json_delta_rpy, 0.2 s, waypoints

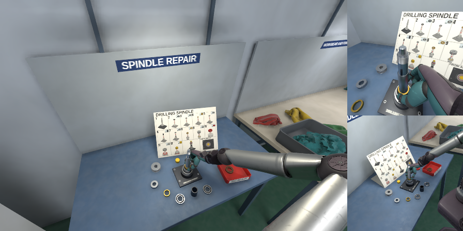R 502 121 85, -23 53 -82, 92 40 0, 17, tips 16 23 125, 15 66 126, 7 45 63, -10 43 56, -22 42 51. Base. Camera 29 160 765, 81 7 -58, 8 -100 0

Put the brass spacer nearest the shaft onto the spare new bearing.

{"arm": {"position": {"x": -1.1, "y": -0.2, "z": -0.5}, "rotation": {"roll": 0.0, "pitch": 0.1, "yaw": -0.5}, "grip": 0.16, "thumb": {"thumb_x": 0.0, "thumb_y": -1.0, "thumb_z": 0.0}, "index": {"index_x": 0.0, "index_y": 1.0, "index_z": 0.0}, "middle": {"middle_x": 0.0, "middle_y": 0.1, "middle_z": 0.0}, "ring": {"ring_x": -0.2, "ring_y": 0.2, "ring_z": -0.3}, "little": {"little_x": 0.5, "little_y": -0.4, "little_z": 0.5}}, "base": {"forward": -0.1, "left": 0.0, "turn_left": 0.0}}
